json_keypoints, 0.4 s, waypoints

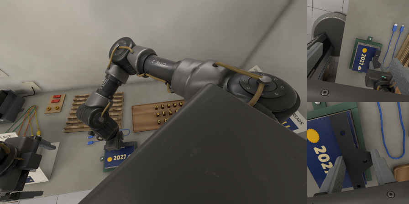R 367 -50 74, 1 0 -100, 81 -58 1, 42. L 356 148 319, 0 0 -100, 81 -59 0, 110. Base. Head -44 56. Camera 102 -50 735, 40 -39 -83, -69 -72 0
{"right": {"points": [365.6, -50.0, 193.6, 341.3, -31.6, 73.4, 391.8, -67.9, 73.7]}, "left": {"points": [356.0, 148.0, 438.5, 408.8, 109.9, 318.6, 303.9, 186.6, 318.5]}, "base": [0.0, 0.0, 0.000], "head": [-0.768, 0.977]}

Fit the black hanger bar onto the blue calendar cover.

{"right": {"points": [364.9, -47.8, 183.6, 343.3, -32.4, 63.4, 386.9, -64.4, 63.7]}, "left": {"points": [355.6, 148.6, 438.6, 408.4, 109.9, 318.8, 303.6, 186.8, 318.3]}, "base": [-0.4, 0.0, 0.001]}
